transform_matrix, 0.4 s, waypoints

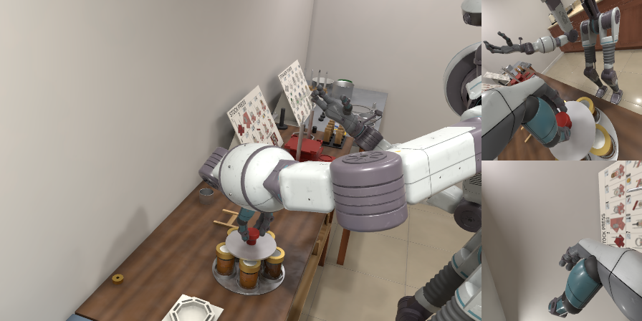R 497 -283 389, 24 66 71, 94 -35 1, 80, tips 21 7 153, 33 108 155, 9 108 155. L 582 284 137, 1 -1 -100, 46 89 0, 32, tips 22 -32 153, 34 -84 154, 9 -86 154. Base. Camera 307 1305 862, 27 -86 -43, -94 -33 7
right matrix: -0.256 0.936 0.242 0.497 -0.660 -0.352 0.663 -0.283 0.706 0.010 0.708 0.389; gripper: 0.080; thumb: 0.021 0.007 0.153; index: 0.033 0.108 0.155; middle: 0.009 0.108 0.155
left matrix: -0.890 0.456 0.010 0.582 0.456 0.890 -0.009 0.284 -0.013 -0.004 -1.000 0.137; gripper: 0.032; thumb: 0.022 -0.032 0.153; index: 0.034 -0.084 0.154; middle: 0.009 -0.086 0.154
base: 0.000 0.000 0.000

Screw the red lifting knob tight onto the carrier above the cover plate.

right matrix: -0.256 0.936 0.242 0.497 -0.660 -0.352 0.664 -0.283 0.706 0.010 0.708 0.388; index: 0.034 0.108 0.154; middle: 0.009 0.109 0.155
left matrix: -0.368 0.930 -0.002 0.583 0.930 0.368 -0.003 0.283 -0.002 -0.003 -1.000 0.137; gripper: 0.017; thumb: 0.022 -0.045 0.150; index: 0.033 -0.078 0.153; middle: 0.009 -0.079 0.152
